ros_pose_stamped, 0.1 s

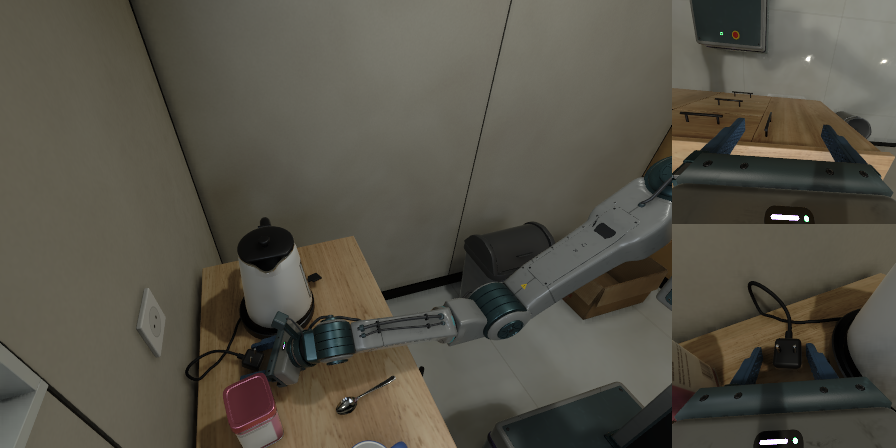R 931 -307 15, 79 -33 -51, -38 -93 0, 62. L 450 379 152, 0 0 -100, 0 100 0, 110. Camera 835 126 701, -18 -76 -63, -96 26 -4
right_pose: {position: {x: 0.9313, y: -0.3068, z: 0.0148}, orientation: {x: 0.854, y: -0.168, z: 0.484, w: 0.096}}
right_gripper: {position: 0.0618}
left_pose: {position: {x: 0.4502, y: 0.3790, z: 0.1522}, orientation: {x: 0.000, y: -1.000, z: 0.000, w: 0.001}}
left_gripper: {position: 0.1100}

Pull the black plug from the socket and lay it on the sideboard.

right_pose: {position: {x: 0.9300, y: -0.3056, z: 0.0193}, orientation: {x: 0.854, y: -0.167, z: 0.483, w: 0.095}}
left_pose: {position: {x: 0.4502, y: 0.3789, z: 0.1522}, orientation: {x: 0.000, y: -1.000, z: 0.000, w: 0.001}}
